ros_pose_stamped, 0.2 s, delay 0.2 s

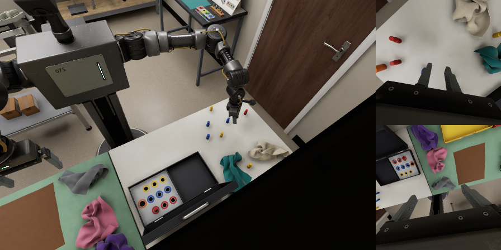R 547 -175 1304, 0 0 -100, 0 -100 0, 110. L 462 655 951, 20 17 -97, 65 -76 0, 32. Base. Camera 880 98 1835, -47 28 -84, 45 89 5
right_pose: {position: {x: 0.5470, y: -0.1748, z: 1.3036}, orientation: {x: 1.000, y: 0.000, z: 0.000, w: 0.000}}
right_gripper: {position: 0.1100}
left_pose: {position: {x: 0.4618, y: 0.6554, z: 0.9510}, orientation: {x: -0.929, y: -0.345, z: -0.122, w: 0.046}}
left_gripper: {position: 0.0320}
base: {forward: 0.0000, left: 0.0000, turn_left: 0.000}

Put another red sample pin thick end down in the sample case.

right_pose: {position: {x: 0.5469, y: -0.1751, z: 1.3035}, orientation: {x: 1.000, y: 0.000, z: 0.000, w: 0.000}}
left_pose: {position: {x: 0.4247, y: 0.7477, z: 0.9507}, orientation: {x: -0.911, y: -0.392, z: -0.118, w: 0.056}}
